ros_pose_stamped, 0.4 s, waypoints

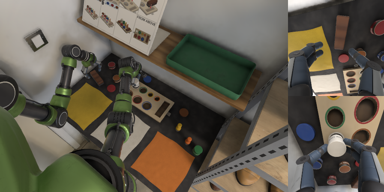R 657 133 66, -2 -1 -100, -100 -5 2, 36, tips 0 -26 145, 12 26 147, -12 27 147. L 522 371 111, 0 0 -100, 96 -28 0, 66, tips 0 42 145, 12 -41 147, -12 -41 147. Base. Camera 131 -308 991, 43 30 -85, 59 -80 1
right_pose: {position: {x: 0.6565, y: 0.1328, z: 0.0660}, orientation: {x: 0.723, y: -0.691, z: -0.005, w: 0.009}}
right_gripper: {position: 0.0357}
right_thumb: {thumb_x: 0.0000, thumb_y: -0.0265, thumb_z: 0.1447}
right_index: {index_x: 0.0115, index_y: 0.0259, index_z: 0.1466}
right_middle: {middle_x: -0.0115, middle_y: 0.0266, middle_z: 0.1466}
left_pose: {position: {x: 0.5219, y: 0.3708, z: 0.1108}, orientation: {x: 0.798, y: 0.602, z: 0.001, w: 0.001}}
left_gripper: {position: 0.0657}
left_thumb: {thumb_x: 0.0000, thumb_y: 0.0419, thumb_z: 0.1453}
left_index: {index_x: 0.0115, index_y: -0.0409, index_z: 0.1465}
left_middle: {middle_x: -0.0115, middle_y: -0.0409, middle_z: 0.1465}
base: {forward: 0.0000, left: 0.0000, turn_left: 0.000}

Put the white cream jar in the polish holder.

right_pose: {position: {x: 0.6559, y: 0.1324, z: 0.0621}, orientation: {x: 0.723, y: -0.691, z: -0.006, w: 0.013}}
right_gripper: {position: 0.0206}
right_thumb: {thumb_x: 0.0000, thumb_y: -0.0113, thumb_z: 0.1405}
right_index: {index_x: 0.0115, index_y: 0.0129, index_z: 0.1428}
right_middle: {middle_x: -0.0115, middle_y: 0.0127, middle_z: 0.1427}
left_pose: {position: {x: 0.5220, y: 0.3707, z: 0.1108}, orientation: {x: 0.798, y: 0.602, z: 0.002, w: 0.000}}
left_gripper: {position: 0.0661}
left_thumb: {thumb_x: 0.0000, thumb_y: 0.0421, thumb_z: 0.1453}
left_index: {index_x: 0.0115, index_y: -0.0413, index_z: 0.1466}
left_middle: {middle_x: -0.0115, middle_y: -0.0413, middle_z: 0.1466}
base: {forward: -0.0002, left: -0.0001, turn_left: 0.000}
